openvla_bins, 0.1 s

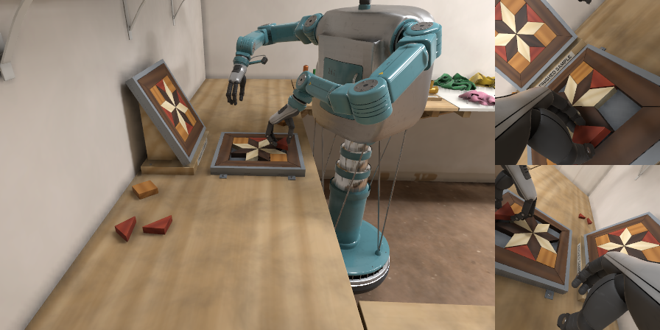R -40 -266 1314, 0 89 46, -46 41 -79, 44, tips 15 17 124, 21 76 125, 4 76 125. L 123 -87 1152, 13 88 46, 99 -9 -11, 29, tips 15 -25 124, 21 -67 125, 4 -70 125. Base. Camera 519, 0 -88 -47

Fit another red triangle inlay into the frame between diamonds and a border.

128 128 128 128 128 128 116 128 128 128 128 128 128 128 128 128 128 129 129 128 132 129 38 128 128 128 128 128 128 128 128 128 128 128 128
